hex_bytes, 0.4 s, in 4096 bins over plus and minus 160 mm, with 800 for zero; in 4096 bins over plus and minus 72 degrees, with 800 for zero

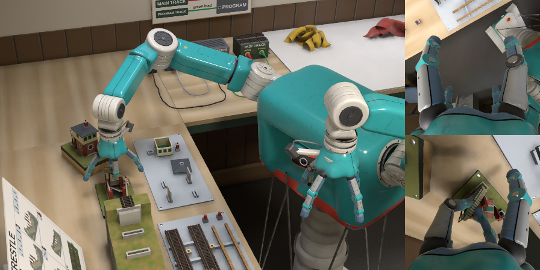R -240 1058 1385, -1 100 0, 30 0 -95, 7, tips 0 -10 122, 76 0 121, 0 11 122, -79 0 121. L 262 786 954, 0 100 0, -60 0 80, 126, tips 0 73 123, 73 0 123, 0 -73 123, -73 0 123. Base. Camera 1919, 0 56 83, 100 -1 0

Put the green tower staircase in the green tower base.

80C80183683A80981AFFF800800800800800800800800800800800800800800800800800800000800800800800800800800800800800800800800800800
